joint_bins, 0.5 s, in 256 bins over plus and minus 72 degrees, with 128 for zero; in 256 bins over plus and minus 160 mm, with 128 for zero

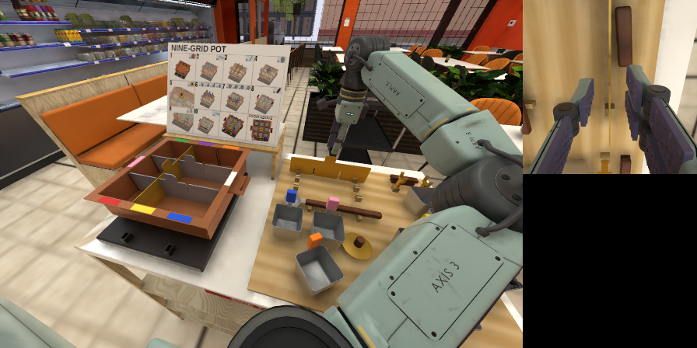R joints 43 112 -75 76 -71 108 -58, 775 -17 1045, 0 1 -100, 99 11 0, 30. Torso joints 605. Base. Camera 235 31 1343, 71 27 -65, 36 -93 0

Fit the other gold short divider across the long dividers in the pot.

129 126 127 131 127 126 129 64 128 128 128 128
